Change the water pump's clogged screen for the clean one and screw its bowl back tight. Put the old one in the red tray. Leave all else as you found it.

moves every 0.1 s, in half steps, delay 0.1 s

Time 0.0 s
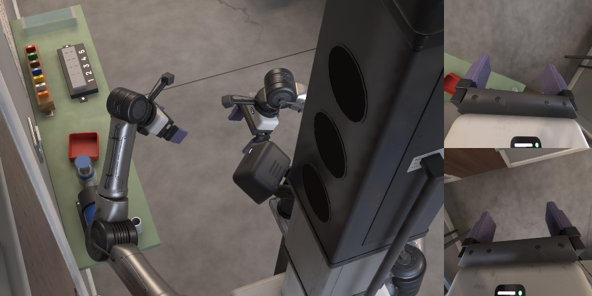C559 R517882491454587484468500595094e611878487 L473882499550583525559488420094e439897426

hold
R500498500 L500498500
R500492500e500492500 L500492500e500492500
R500484500e500484500 L500484500e500484500
R500476500e500476500 L500476500e500476500
R500470500e500468500 L500470500e500468500
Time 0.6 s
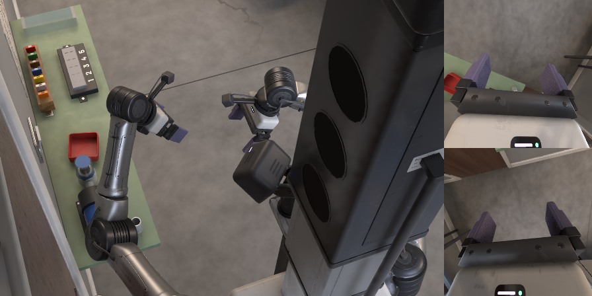C559 R517880491454587484468500595094e611876487 L473880498550583525559488420094e439896426

R500462500e500460500 L500462500e500460500
R500456500e500456500 L498456501e500456500
R500450500e498454501 L498450501e500452503
R500448500e498454501 L500448500e500454503
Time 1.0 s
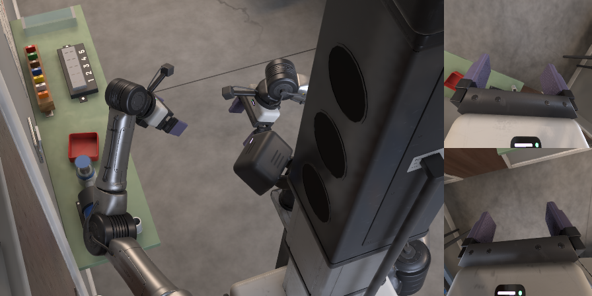C559 R517872491454587484468500595094e611868487 L473872499550583525559488420094e439887427

R500456500e498458501 L502456499e501458502
R500458500e500458500 L500458500e500458500
R500462500e500460500 L500462500e500460500
R500460500e500462500 L500462500e500462500
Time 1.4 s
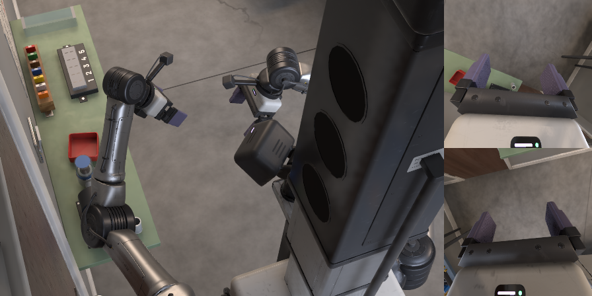C559 R517861491454587484467500595094e611858487 L473861499550583525559488420094e439878427

R500462500e500464500 L500462500e500462500
R500464500e500462500 L500462500e500462500
R500464500e500462500 L500464500e500464500
R500462500e500464500 L500464500e500464500
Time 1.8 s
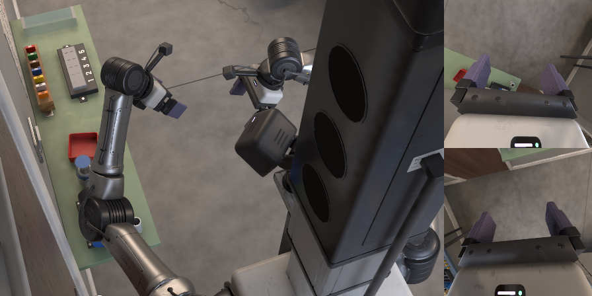C559 R517853491454587484467500595094e611850487 L473853499550583525559488420094e439869427

R500462500e500464500 L500462500e500462500
R500462500e500462500 L500462500e500462500
R500462500e500462500 L500462500e500462500
R500462500e500462500 L500462500e500462500
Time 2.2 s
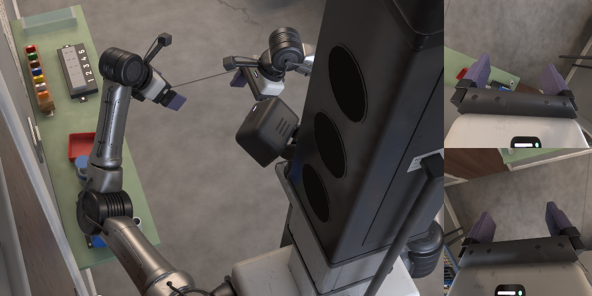C559 R517845491454587484467500595094e611841487 L473845499550583525559488420094e439861427

R500462500e500462500 L500462500e500462500
R500466500e500464500 L500464500e500464500
R500466500e500464500 L500464500e500464500
R500464500e500464500 L500464500e500464500
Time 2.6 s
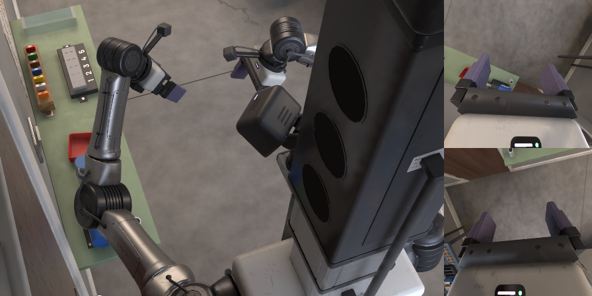C559 R517837491454587484468500595094e611833487 L473836499550583525559488420094e439853427

R500462500e500462500 L500464500e500464500
R500462500e500462500 L500464500e500464500
R500464500e500464500 L500464500e500464500
R500464500e500466500 L500464500e500464500
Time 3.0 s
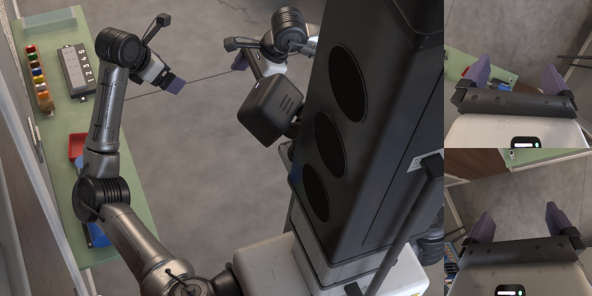C559 R517828491454587484468500595094e611825487 L473829499550583525559488420094e439845427

R500466500e500466500 L500464500e500464500
R500466500e500466500 L500466500e500466500
R500468500e500466500 L500468500e500468500
R500468500e500468500 L500468500e499468498
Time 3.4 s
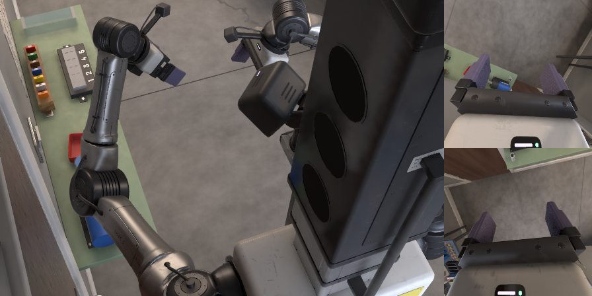C559 R517821491454587484468500595094e611818487 L473821499550583525559488420094e439837427

R501466502e500466500 L500466500e500466500
R500466500e500466500 L500466500e502466499
R500462500e500460500 L500462500e502462499
R500458500e500456500 L500458500e500458500
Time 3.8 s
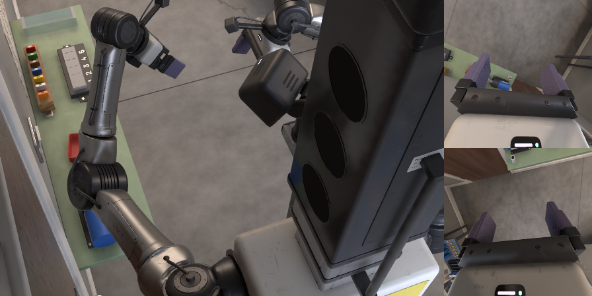C559 R517814491454587484468500595094e611810487 L473814499550583525559488420094e439830427

R500458500e500460500 L500460500e500460500
R500464500e500464500 L500466500e499464498
R500472500e502468499 L500472500e499468496
R500480500e502474499 L500478500e499474496
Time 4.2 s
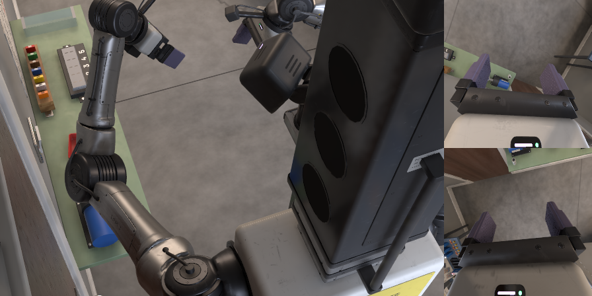C559 R517805491454587484468500595094e611802487 L473805499550583525559488420094e439821427

R500486500e500482500 L500486500
hold
hold
hold
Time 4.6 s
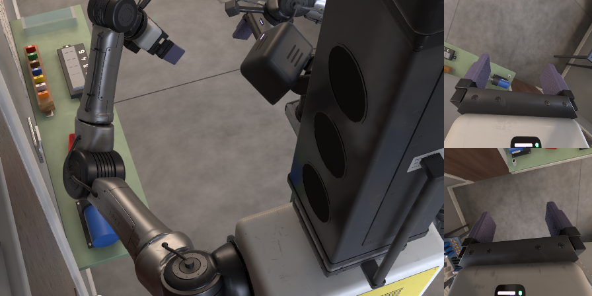C559 R517802491454587484468500595094e611798487 L473802499550583525559488420094e439818426

hold
hold
R512524495500506503460
R525552490501512504460
R538576484501516504460
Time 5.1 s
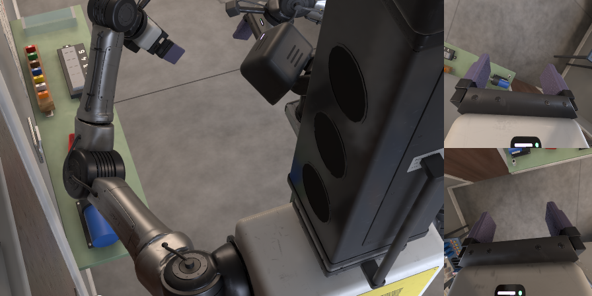C559 R518804491453587485469500595094e613799487 L473802499550583525559488420094e439818426

R544588484499518506500
R547594482501520507460
R550594479501520507468
R550592479501520507500
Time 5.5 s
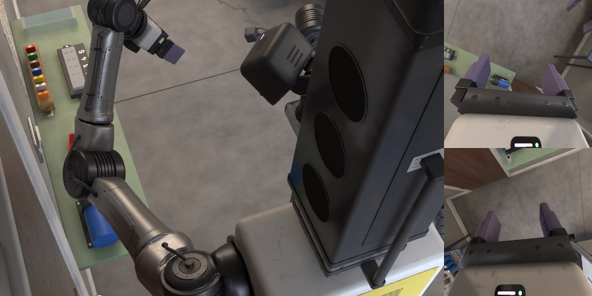C559 R527822487448585492482498598069e628811481 L473802499550583525559488420094e439818426

R551590476499518506500
R552590475499518506500
R552590475499518506500
R554590474499518506500
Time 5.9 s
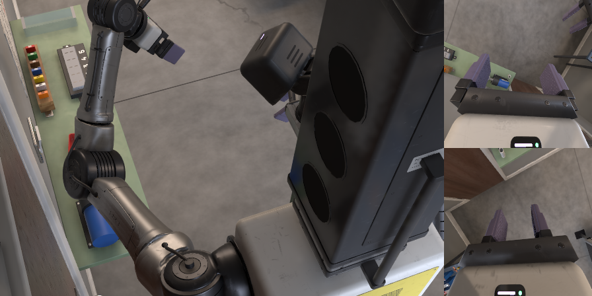C559 R539842482443582500497497600046e644820471 L473802499550583525559488420094e439818426

R554588471502516506500
R555586470502516506500
R557584466499516506500
R560580463499518506500
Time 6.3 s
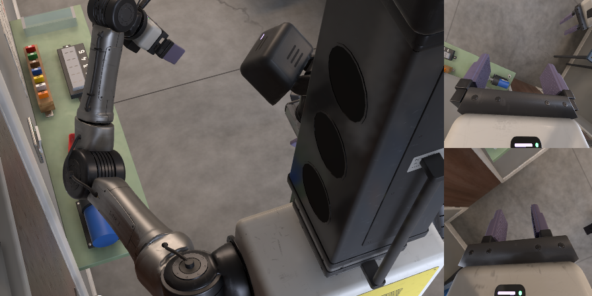C559 R550862476440579509510497599046e659826458 L473802499550583525559488420094e439818426

R561578460501518504500
R561576455501516504500
R561572452499516506500
R565570449501518507500e543488442
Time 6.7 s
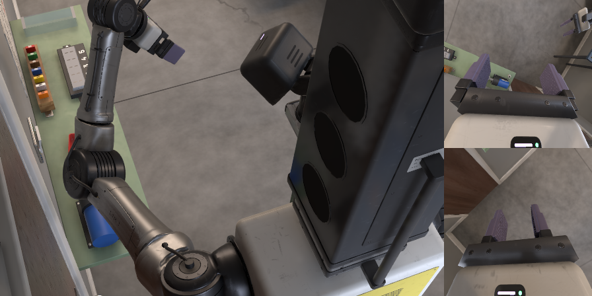C559 R564879467438577517523497597046e671826444 L473802499550583525559488420094e439818426

R563564451501518507500
R548548461501514504500
R531532472501510502500e519510453
R523524478501508502500e514522442
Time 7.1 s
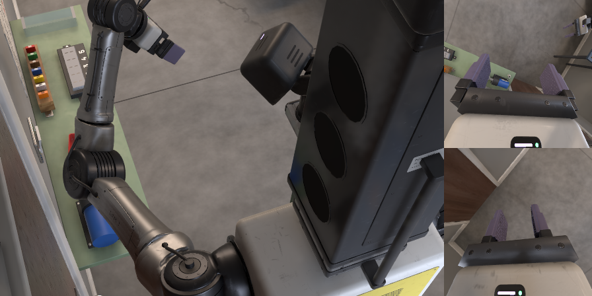C559 R576892457437574525535498594046e679825432 L473802499550583525559488420094e439817426

R525524477500506503500e514524432
R526524478500506503500e513522427
R532528473500510503500e511524413
R539536463500512503500e510522399
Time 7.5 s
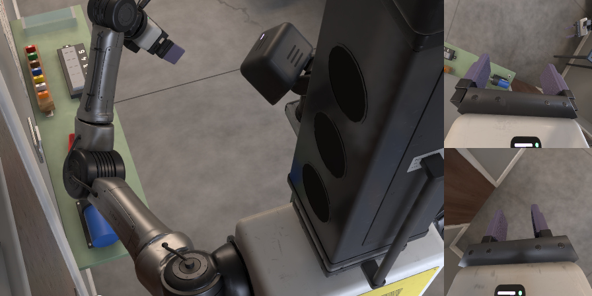C559 R581897453437573528539499592046e682829418 L473802499550583525559488420094e439817426

R545540457500512503500e507516396
R542536463501512502500e503510407
R536530468501510502500e498508419
R522518479500506503500
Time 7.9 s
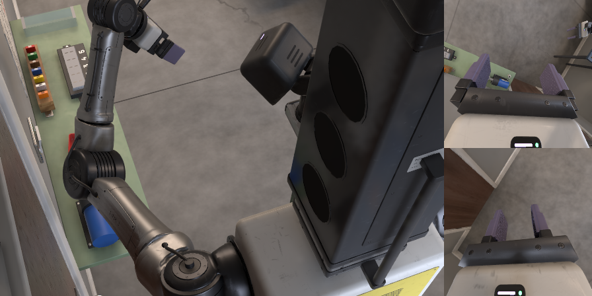C559 R591905444438571533548500588046e683832397 L473802499550583525559488420094e439818426

hold
hold
hold
hold
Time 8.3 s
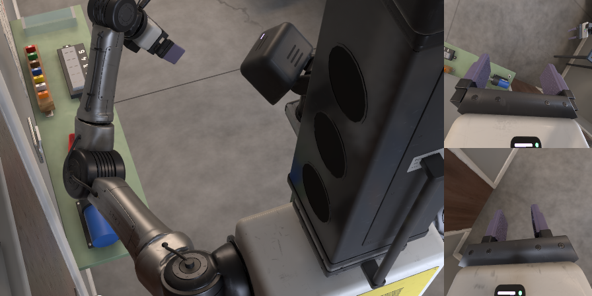C559 R594908442438571535550500587046e683833391 L473802499550583525559488420094e439817426

hold
hold
L501510502501502502500
L507528505505506506500
L515548509508510509500
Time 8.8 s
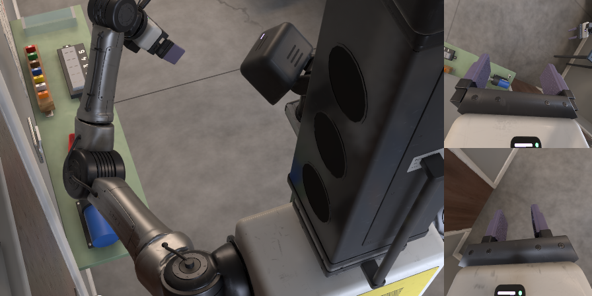C559 R593907442439571535550500587046e683833391 L473803499550583525559489420094e439818426

L522568511511516514500e515538493
L526588510515520519500e518552488
L532606507518526522500e520560481
L539620504520532525500e524566475
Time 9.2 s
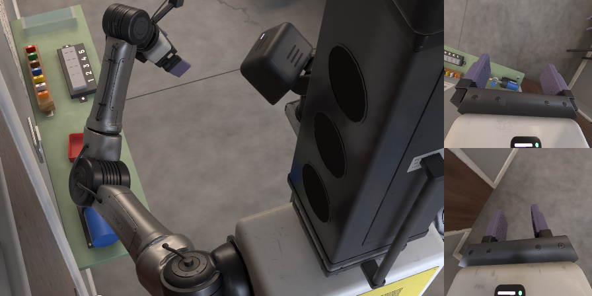C559 R593908442439571535550500587046e683833391 L477817501544585527550501413094e441826424

L548630499523538528500e529572469
L556640490525546531500e532578463
L563642479528552534500e536580455
L571642467529558535500e539582447
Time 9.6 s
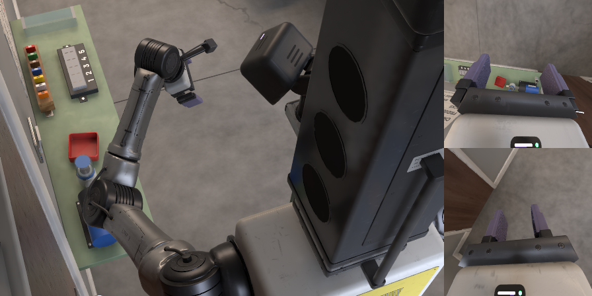C559 R593908442439571535550500587046e683833391 L487845501534589531520525405094e447841418

L580636455531562534500e541580440
L586628444532566536500e543576433
L594616435534568534500e547572428
L601600427534570532500e550566425
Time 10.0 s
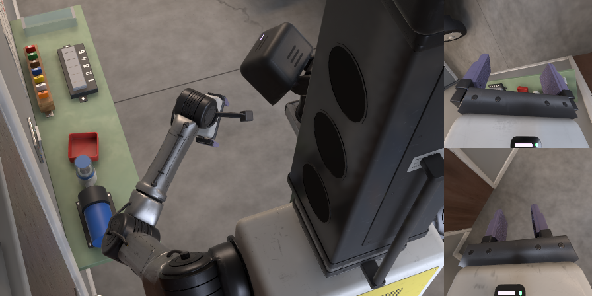C559 R593907442439571535550500587046e683833392 L505875491526589537468545416094e456859405

L603586420535570530500e550560422
L603570418535566530500e549552421
L602552416534562526500e547544422
R500500500 L596536418533558522500e544536425
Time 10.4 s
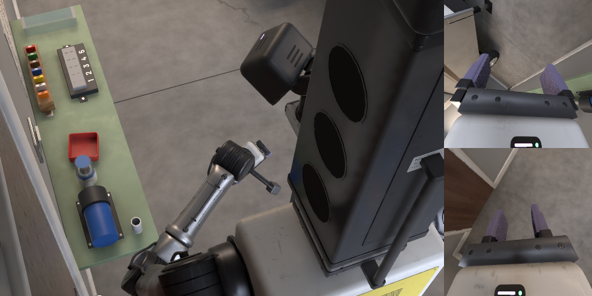C559 R593908441439571535550500587046e683833392 L527894474527584547423548459094e467872388

L587522423532552520500e539528431
L579512429530544517500e537522438
L570504437527538514500e532516445
L556500449522532511500e527510454
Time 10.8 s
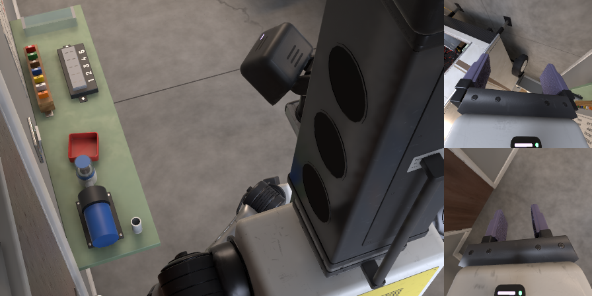C559 R593908441439571535550500587046e683833391 L546900458535576554408539504094e476878373

L542498460518524509500e520508465
L530496473512514505500e512506477
R500500500 L516498484507508502500e505502488
hold
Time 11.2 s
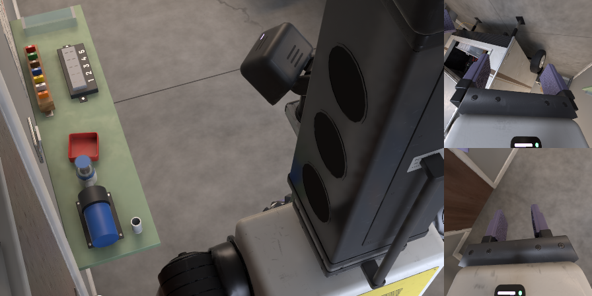C559 R593908441439571535550500587046e683833391 L556899449540572557408531525094e481880365

L500500500
hold
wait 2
B502500504
B505500509
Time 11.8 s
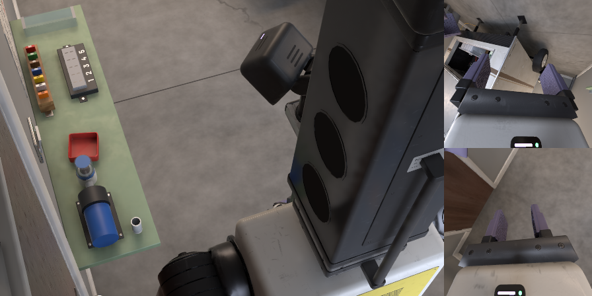C559 R593908441438571535550500587046e683833391 L557899448541571558409530528094e481880364

B508500516
B512500522
B516499528
B519498534
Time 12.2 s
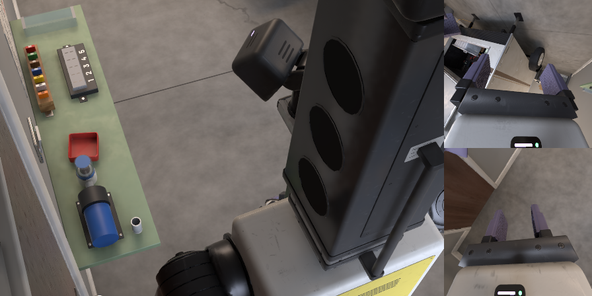C559 R588908447437571532545500589046e681833400 L551899452538571560407530523094e480880364

B523498540
B527498545
B531496550
B534493556
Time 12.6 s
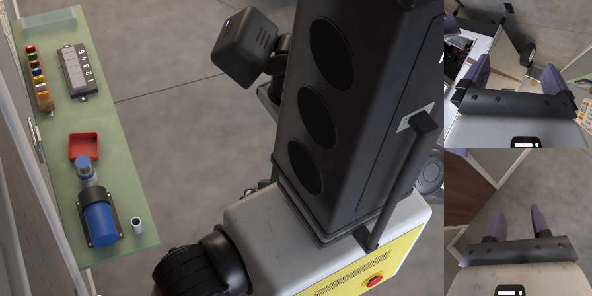C559 R574908462433571523533500594046e673833425 L537899462530571564405530511094e477880366

B538491560
B542489564
B545486568
B548482572
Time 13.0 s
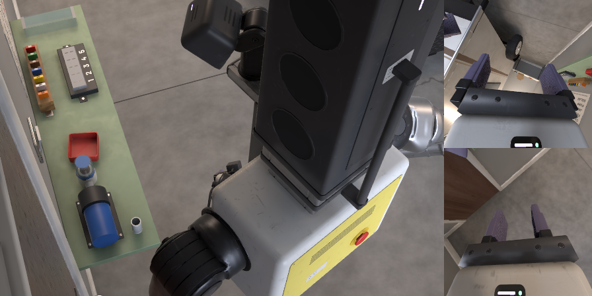C559 R552908483430571511515500599046e657833463 L516899476517571569405530493094e475880370

B551478575
B553474578
B553469580
B553464582
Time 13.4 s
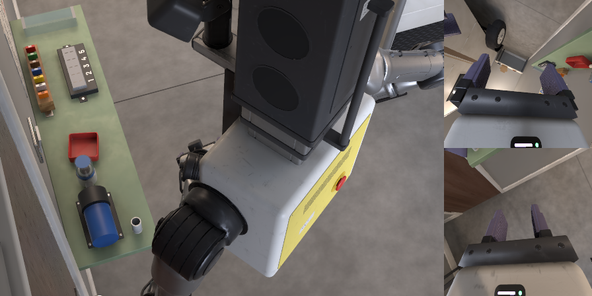C559 R523908507429571494492500600046e630833510 L490899492501571571409530471094e474880378

B553460583
B552456584
B549453585
B545450585
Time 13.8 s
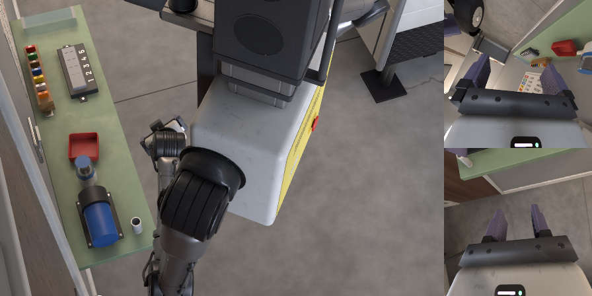C559 R492908530433571477467500594046e594833559 L463899507483571569419530449094e476880392

B541447584
B537445584
B533445582
B529445580
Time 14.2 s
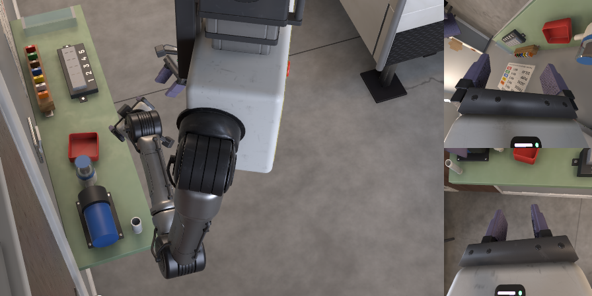C559 R462908548441571460444500583046e552833601 L441899518466570562435530431094e481880410

B524446578
B519448575
B515451572
B511454568
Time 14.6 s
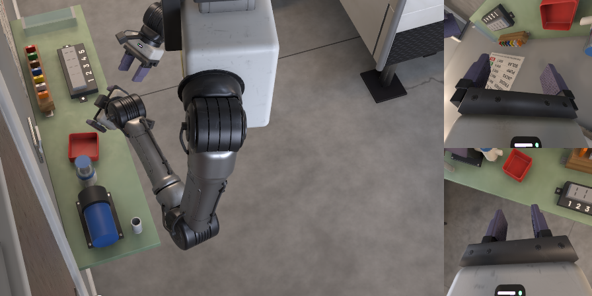C559 R438908558452571448426500568046e511833632 L424899524453571553453530417094e487880429

B507457564
B505461560
B503465555
B501469551
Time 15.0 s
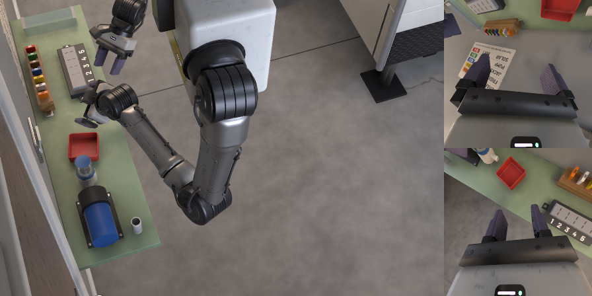C559 R422908562463571440415500552046e478833649 L414899526444571543469530410094e495880445

B500473545
B499477539
B499480534
B499484528
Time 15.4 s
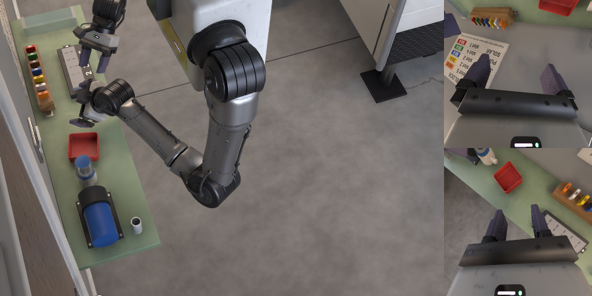C559 R413908562471571436409500542046e456833656 L410899526439571536480530407094e500880457

B498488522
B498492516
B499495510
hold
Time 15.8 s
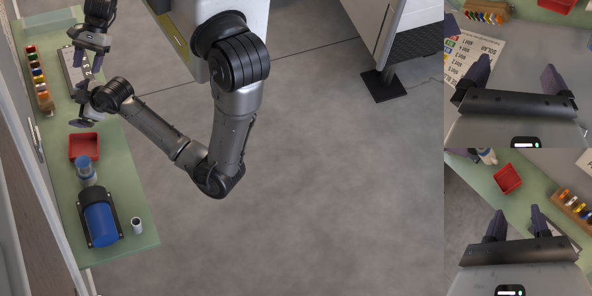C559 R409908562476571434406500535046e444833659 L409899525436571531487530406094e503880463

hold
hold
hold
L500500500500502500476
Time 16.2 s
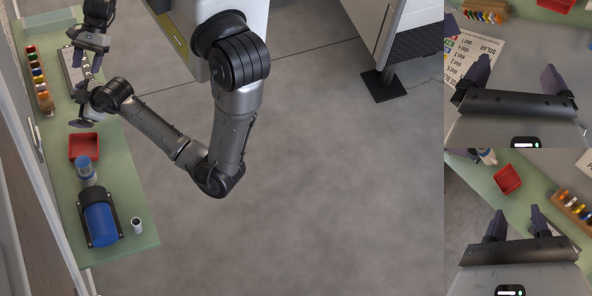C559 R409908562476571434406500535046e443833659 L409899525436571531488530405094e504880463

L502502493493514498500
L503506485485528497500
L502508477479540497500
L504508476476548496500
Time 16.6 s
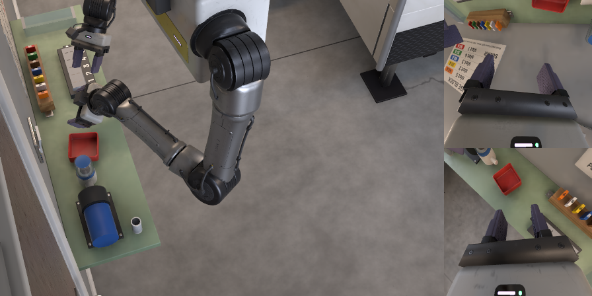C559 R409908562476571434406500535046e443833659 L409900523442574534475523406076e500879458

L505510475475550495500
L506512472475552495500
L506512472475552495500
L506512469473552496500
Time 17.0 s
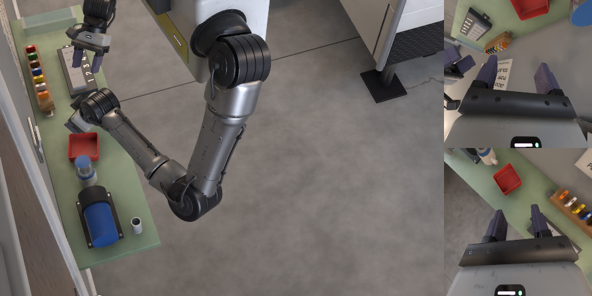C559 R409908562476571434406500535046e443833659 L410902517459582538441508420070e489873444

L504512471473552496500
L504514471475552495500
L503514469474552493500
L505516468474550493500
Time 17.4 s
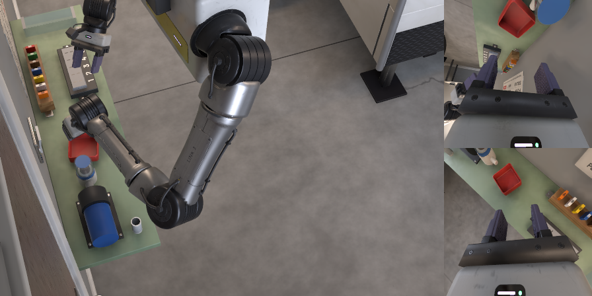C559 R409908562476571434406500535046e443833659 L411905511476591534415497448070e478865434

L503516469475550495500
L503516469473552496500
L500518469473552496500
L499520467475550495500
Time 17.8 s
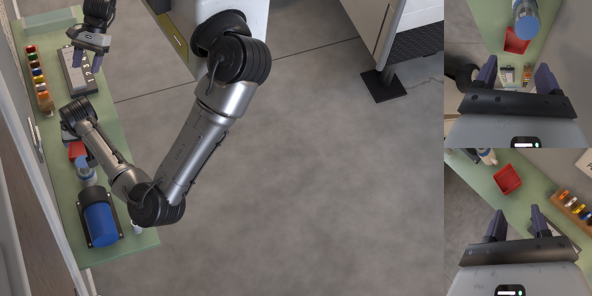C559 R409908562476571434406500535046e443833659 L412909504490597521401493486070e468857430

L500520466475550495500
L499520467475548495500
L497518474479540497500
L498512481485528497500
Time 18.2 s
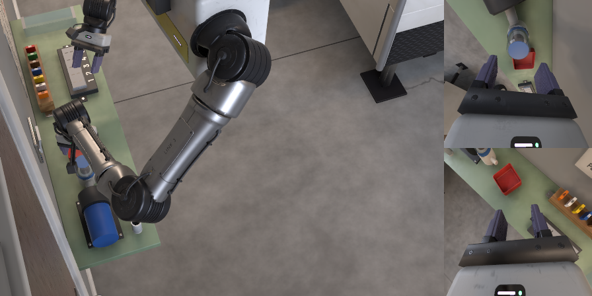C559 R409908562476571434406500535046e443833659 L412913497499600505403498523070e460851429

L500506490493514498500
hold
L500500500500500500500
hold
L500500500
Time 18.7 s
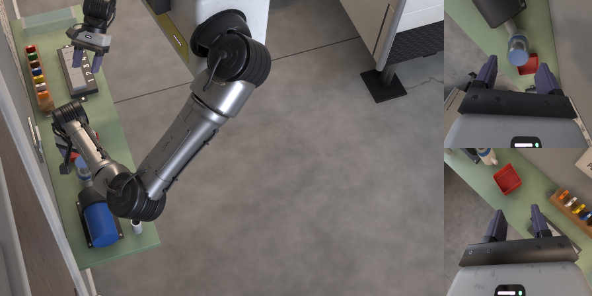C559 R409908562476571434406500535046e443833659 L412915495500600500405500532070e457849430

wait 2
L500520503
L500540503
L500550503
L498548501
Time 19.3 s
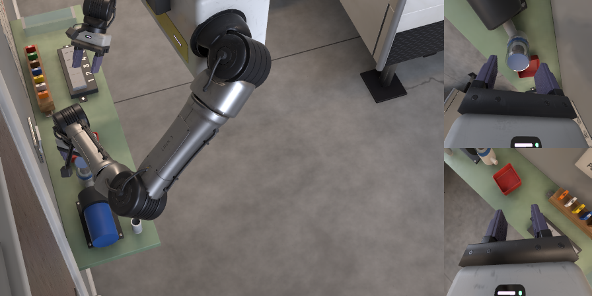C559 R409908562476571434406500535046e443833659 L412920495500600500405500532070e458851431

L498544501
L500536503
L500520500
hold
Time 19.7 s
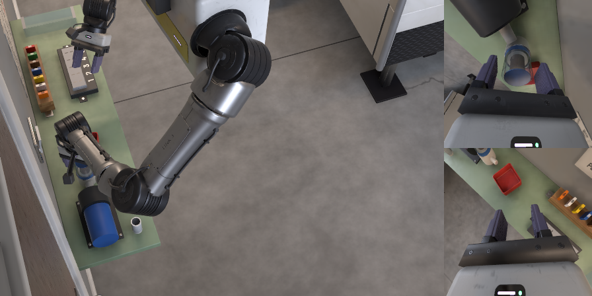C559 R409908562476571434406500535046e443833659 L411929495500600500405500532070e459854435

hold
L502498499500500500471
hold
L500500500
hold
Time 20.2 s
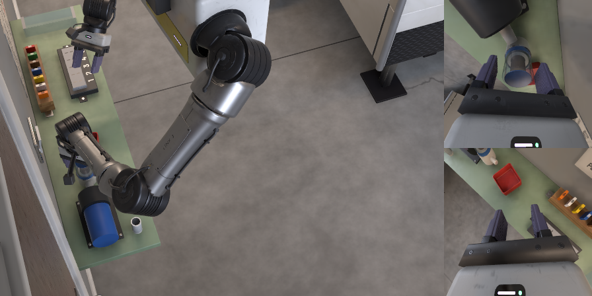C559 R409908562476571434406500535046e443833659 L412929495500600500405500532068e459854435

hold
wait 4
L499500498500500500490
hold
hold
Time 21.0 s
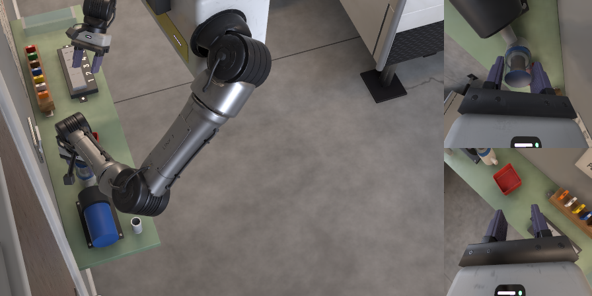C559 R409908562476571434406500535046e443833659 L412929495500600500405500532048e459854435

hold
hold
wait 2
L498500501500458500500
L498500501500416500500e523524509
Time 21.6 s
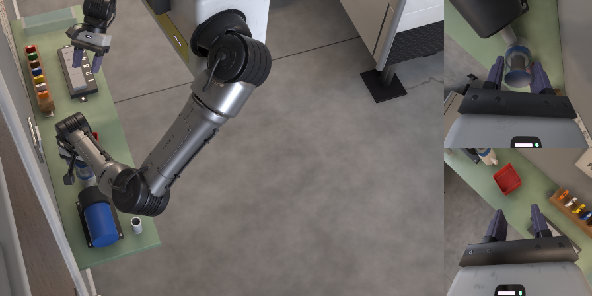C559 R409908562476571434406500535046e443833659 L412929495500600500405500532048e459854435

L498500501500400500500
L498500501500398500500
L500500500500398500500
L500500500500398500500
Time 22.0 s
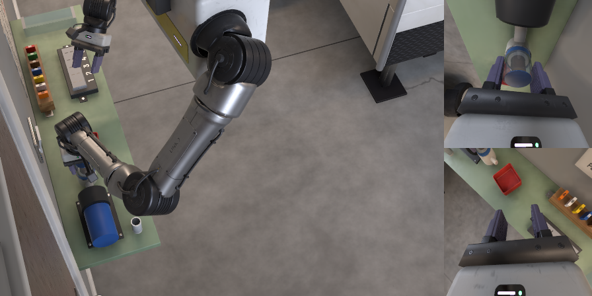C559 R409908562476571434406500535046e443833659 L412929495500600500406500465048e465860438

L500500500500400500500
L500500500500400500500
L500500500500400500500e530524530
L501500502500400500500
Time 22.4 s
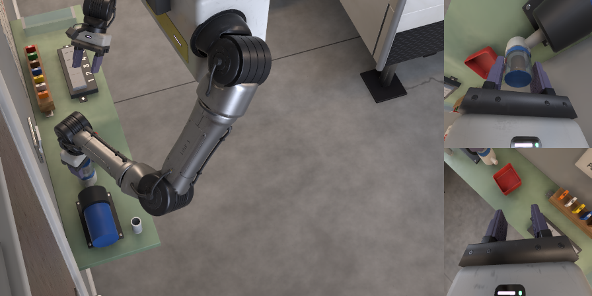C559 R409908562476571434406500535046e443833659 L411929495500600500457500410048e473867444

L501500502500400500500
L501500502500400500500
L501500502500400500500
L500500503500400500500e527520542
